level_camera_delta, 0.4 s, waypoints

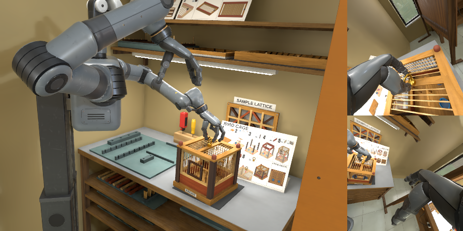R 21 147 876, 0 100 0, 98 0 21, 96, tips 17 -13 122, 29 106 123, 6 107 125, -18 107 121. L 207 488 1273, 0 100 1, -94 0 33, 32, tips 16 -28 124, 25 -63 125, 6 -91 125, -14 -43 56. Camera 1588, 2 29 96, 100 -6 0

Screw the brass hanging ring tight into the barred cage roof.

R500500500t500500500i500500500m500500500r500500500 L503498499499550500502t499502500i500501500m500500500r500500500
